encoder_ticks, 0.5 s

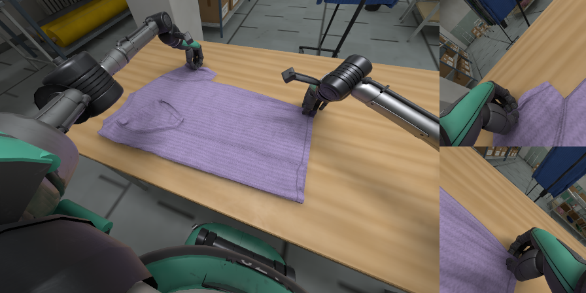R joints 73 31 -70 96 34 -78 62, 598 -67 15, 1 0 -100, 100 -2 1, 4, tips 16 41 121, 21 60 124, 4 62 124, -12 59 122, -28 61 109. L joints 82 39 -61 37 82 -54 -25, 721 397 15, 0 1 -100, -96 27 0, 2, tips 16 -43 121, 21 -59 124, 4 -61 124, -12 -60 122, -28 -62 109. Torso joints 189. Base. Head 22 48. Camera 153 29 420, 47 25 -85, 37 -93 -7
2877,2403,1247,3142,2433,1162,2759,4,16,41,121,21,60,124,4,62,124,-12,59,122,-28,61,109,2976,2487,1358,2474,2979,1438,1760,2,16,-43,121,21,-59,124,4,-61,124,-12,-60,122,-28,-62,109,189,0,0,2048,2298,2593

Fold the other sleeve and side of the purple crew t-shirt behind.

2874,2409,1247,3158,2432,1154,2765,0,16,49,119,21,53,122,4,58,123,-12,56,122,-28,59,109,2965,2511,1358,2514,2976,1436,1779,1,17,-49,119,21,-52,122,4,-57,123,-12,-56,122,-28,-58,109,189,0,0,2048,2297,2592
